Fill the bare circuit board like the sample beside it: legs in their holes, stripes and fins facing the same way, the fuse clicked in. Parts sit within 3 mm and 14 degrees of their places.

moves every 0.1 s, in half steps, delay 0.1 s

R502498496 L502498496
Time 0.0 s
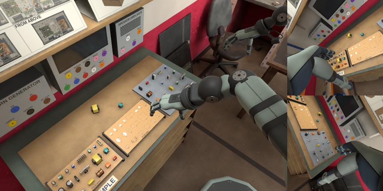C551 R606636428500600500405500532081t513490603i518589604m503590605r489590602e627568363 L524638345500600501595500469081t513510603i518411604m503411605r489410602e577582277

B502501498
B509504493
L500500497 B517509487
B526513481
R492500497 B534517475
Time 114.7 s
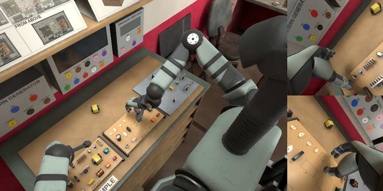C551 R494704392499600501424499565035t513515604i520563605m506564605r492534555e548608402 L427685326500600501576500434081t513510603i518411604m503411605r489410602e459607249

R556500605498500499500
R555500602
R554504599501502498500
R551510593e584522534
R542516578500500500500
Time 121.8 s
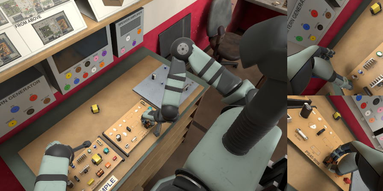C551 R510712378497600501424497565017t512525604i520554605m505554605r492536546e539611394 L427685326500600501576500435081t513510603i518411604m503411605r489410602e459607249

hold
Rt500499500i500501500m500501500
Ri500501500m500501500
Rt500497500i500503500m500503500
R502498501t500497500m500503500
R502496501t500497500i500503500m500503500r500499503
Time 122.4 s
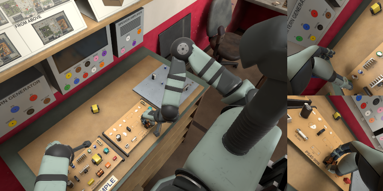C551 R510712378497600501424497565021t512523604i520556605m505556605r492536546e539611394 L427685326500600501576500434081t513510603i518411604m503411605r489410602e459607249

R503490499t500497500i500502500m500502500r500499504
R503480499i500502500m500502500r500500505
R505474503r500499505
R518476518500494500500r500499504
R534482534501486498500t501499500r500499503
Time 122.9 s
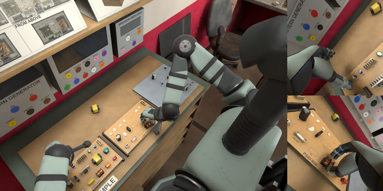C551 R510708378497600501424497565028t512519604i520560605m505560605r492535552e541607394 L427685326500600501576500434081t513510603i518411604m503411605r489410602e459607249

R552490554498482499500
R562494565498478499500r500500501e651506606
R564496566500476500500r500500501e674510591
R558496559500476500500
R554496557500478500500
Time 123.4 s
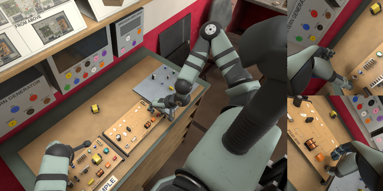C551 R523706392499600501414498552029t513518604i520560605m505560605r492534555e572606416 L427685327500600500576500434081t513510603i518411604m503411605r489410602e459607249

R558498564500476500500
R565500572501474498500
R568502575501474498500
R565506572501474498500
R556512558501478498500
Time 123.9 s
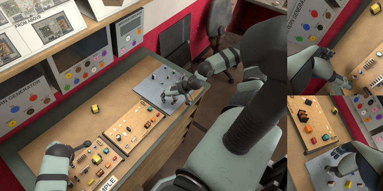C551 R540706410500600500405500532029t513518604i520560605m505560605r492534555e623623418 L427685327500600501576500434081t513510603i518411604m503411605r489410602e459607249

R539518539500484500500
R524518523
R511510510503496499500
hold
hold
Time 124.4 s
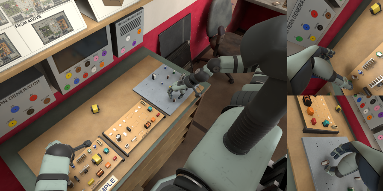C551 R549710420500600500402500519029t513518604i520560605m505560605r492534555e638638411 L427685327500600500576500435081t513510603i518411604m503411605r489410602e459607249

R502508496
R504518495499498497500t500503500i500496500m500496500
R504522495
R502520496500498500500t500503500i500495500m500496500
R501516498t500503500i500495500m500496500
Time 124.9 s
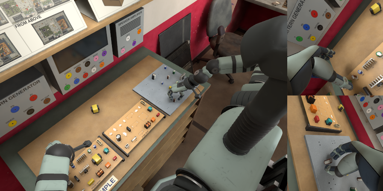C551 R550713419502600500402502518025t513520604i520557605m505558605r492534555e636635412 L427685327500600500576500434081t513510603i518411604m503411605r489410602e459607249

R501510498i500495500m500496500
Rt500503500i500495500m500496500
Rt500503500i500495500m500496500
Ri500496500m500496500
Rt499503500m500496500
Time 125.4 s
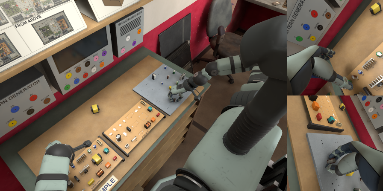C551 R549716419501600500402501518013t513525604i520549605m505551605r492534555e635634413 L427685327500600500576500434081t513510603i518411604m503411605r489410602e459607249

Rt499503500
R503494499t500503500
R503482499
R499468497t501505499i500497499m500497499
R489456490t501511497i499494498m500494498r500500497
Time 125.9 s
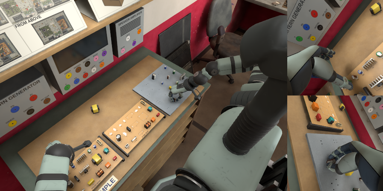C551 R549714419501600500402501518009t513527604i520548605m505549605r492534555e636635412 L427685327500600500576500435081t513510603i518411604m503411605r489410602e459607249

R472450480t501515494i498491496m500492496
R444458464t501514495i498492497e429418537
R417468447t501515495i499491497m499492496r500500498
R400484432i499492497r500500498
R394492429499502502500r500500498
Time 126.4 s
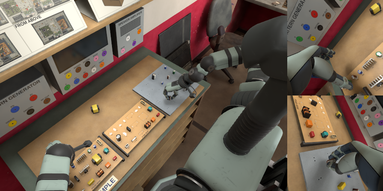C551 R538704412501600500402501518005t513529604i520546605m505547605r492534552e622621418 L427685327500600500576501435081t513510603i518411604m503411605r489410602e459607249

R393496426t501514495r500500498
R396498430e341474490
R396498430r500500498
R395498432501500503500
R395498432501502503500
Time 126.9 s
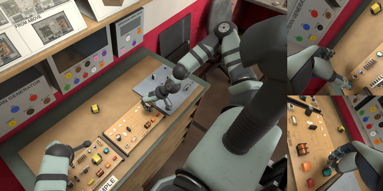C551 R508703394500600500402500519004t513530604i520545605m504547605r492534549e578608419 L427685327500600500576500435081t513510603i518411604m503411605r489410602e459607249

R397500433r500501499
R397500433e398514440
R399502433501500503500
R408510438
R421518448t500514495r499501499
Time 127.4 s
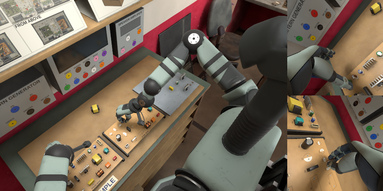C551 R479703376499600501402499520004t513530604i520545605m504547605r492535548e547610402 L427685326500600501576500435081t513510603i518411604m503411605r489410602e459607249

R446526465499500502500
R473530482
R492520494
hold
R504498502501500503500
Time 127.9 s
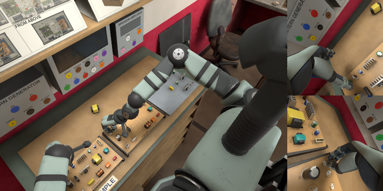C551 R466710368498600501402498520004t513530604i520545605m504547605r491536547e536617393 L427685326500600501576500434081t513510603i518411604m503411605r489410602e459607249

hold
hold
hold
R503498499
R503498499500496500500
R501500498500490500500
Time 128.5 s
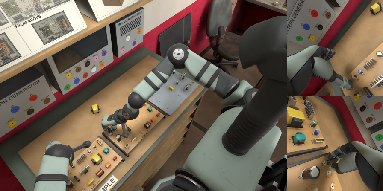C551 R466710368497600501402497520004t513530604i520545605m504547605r491536547e536617393 L427685326500600501576500435081t513510603i518411604m503411605r489410602e459607249

R502502501500486500500
R503502499500486500500
R503502499500488500500
R503506499
R503506499
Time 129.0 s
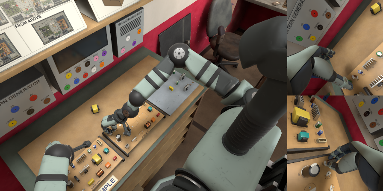C551 R465711368498600501400497508004t513530604i520545605m504547605r491536547e537617394 L427685326500600501576500434081t513510603i518411604m503411605r489410602e459607249

R502506501
hold
R502500501
R501500498
R504500497
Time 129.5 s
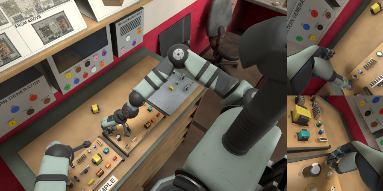C551 R465712368498600501400498508004t513530604i520545605m504547605r491536547e537618394 L427685326500600501576500435081t513510603i518411604m503411605r489410602e459607249

hold
R505500503
hold
R502502501
R501504498t500514495m501491496
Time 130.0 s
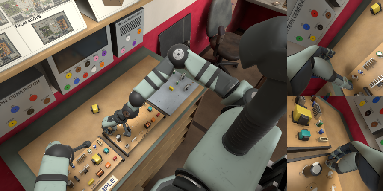C551 R465712368498600501400498508004t513530604i520545605m504547605r491536547e537618394 L427685326500600501576500435081t513510603i518411604m503411605r489410602e459607249

R503504499
R503502499
hold
R503500499t500513495m499492496
hold
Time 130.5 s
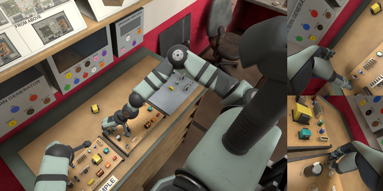C551 R465713368498600501400498508004t512530604i520545605m506548605r491536547e536619394 L427685326500600501576500434081t513510603i518411604m503411605r489410602e459607249

hold
hold
Rt501514495i498494498m499491495
hold
R504500502
hold
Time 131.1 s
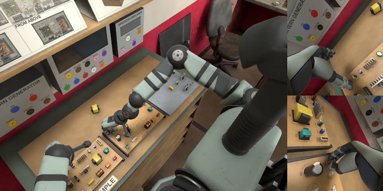C551 R465713367498600501400498508004t512530604i520545605m505547605r491536547e536619394 L427685326500600501576500435081t513510603i518411604m503411605r489410602e459607249

hold
hold
R504498502t501507498i499497499m500495498
Rt499500500i500499500m500499500
R503496499t500499500i500501500m500501500
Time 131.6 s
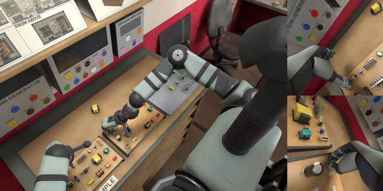C551 R465713368498600501400498508004t512529604i520545605m505547605r491536547e536619394 L427685326500600501576500435081t513510603i518411604m503411605r489410602e459607249

hold
R503498499t500500499i500501500m500501500
Rt500499500i500501500m500501500
Rt500495500i500505500m500506500
Rt500491500i501513499m500511499r500499504
